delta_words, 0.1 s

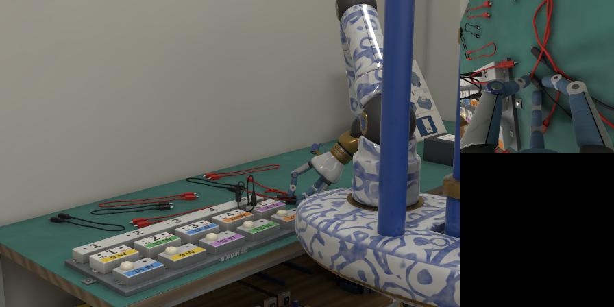R 169 581 1833, -67 74 5, 73 68 -5, 23, tips 0 -21 147, 17 8 146, -16 8 146. Base. Camera 599, 0 24 97, 100 2 0

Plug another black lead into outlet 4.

R right 3 down 2 tipaway 0 open 6t500501499i502506502m498506502 B500500500
